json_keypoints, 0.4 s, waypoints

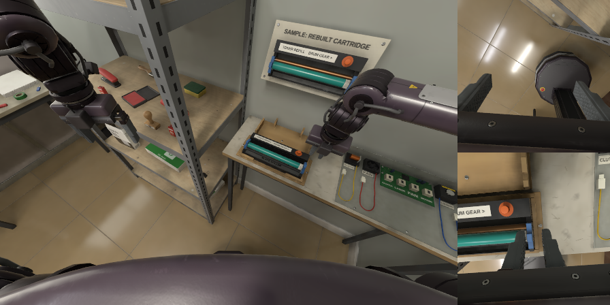R 483 -310 969, 19 -11 -98, -49 -87 0, 21. L 425 314 1113, 0 0 -100, 0 -100 0, 110. Base. Camera 128 1 1451, 59 0 -80, 1 -100 0
{"right": {"points": [460.2, -296.8, 1086.2, 493.0, -291.7, 969.0, 472.6, -327.5, 969.0]}, "left": {"points": [424.9, 314.1, 1233.4, 424.7, 248.9, 1113.6, 424.7, 378.9, 1113.3]}, "base": [0.0, 0.0, 0.000]}

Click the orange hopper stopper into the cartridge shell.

{"right": {"points": [445.9, -306.5, 1093.9, 478.0, -301.2, 976.5, 457.7, -337.1, 976.6]}, "left": {"points": [425.4, 313.9, 1233.3, 425.3, 248.8, 1113.4, 425.3, 378.8, 1113.3]}, "base": [-0.6, -0.3, 0.000]}
